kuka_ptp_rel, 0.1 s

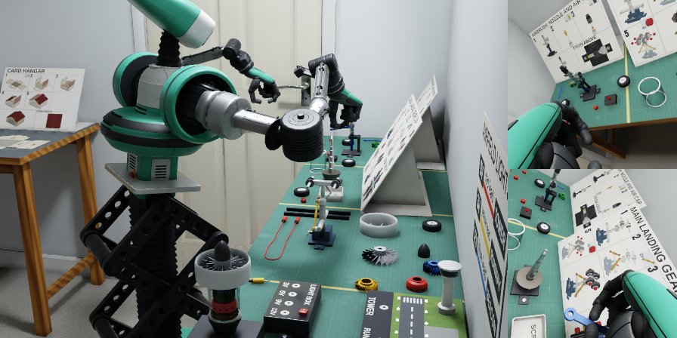R joints 71 69 -46 124 71 -80 35, 478 -221 213, -1 1 -100, 97 26 -1, 0, tips 18 36 106, 19 55 107, 6 46 62, -10 42 56, -22 41 51. L joints 84 72 -61 125 74 -75 37, 478 216 218, 1 -1 -100, -97 26 -1, 10, tips 17 -29 106, 18 -65 108, 6 -43 74, -10 -40 66, -22 -39 60. Torso joints 235. Base. Camera -562 -1586 617, 46 84 -29, 87 -49 -2

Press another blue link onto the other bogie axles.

R: PTP_REL {A1 0.13, A2 -0.33, A3 -0.11, A4 -0.01, A5 -0.22, A6 -0.28, A7 0.17}
L: PTP_REL {A1 -0.13, A2 0.28, A3 0.02, A4 -0.10, A5 0.16, A6 0.29, A7 -0.27}
L: GRIP(10.1)
SET_base({forward 2.2, left 6.5, turn_left -0.99})
